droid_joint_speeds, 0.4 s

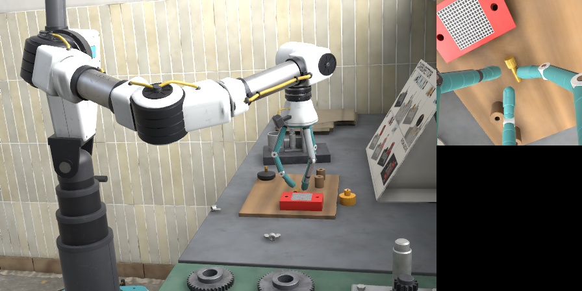R joints 77 40 -64 79 -106 100 101, 623 -198 35, -1 3 -100, -40 92 3, 22, tips 0 -18 200, 15 9 199, -15 8 199. Torso joints 273. Base. Camera 555 -1408 468, -10 96 -26, 99 8 -7

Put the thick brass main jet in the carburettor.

[-0.05, 0.07, 0.09, 0.00, 0.06, -0.01, 0.48, 0.87, 0.000, 0.000, 0.000, 0.000, 0.000, 0.000, 0.000, 0.000, 0.000, 0.000, 0.000, 0.000, 0.000]
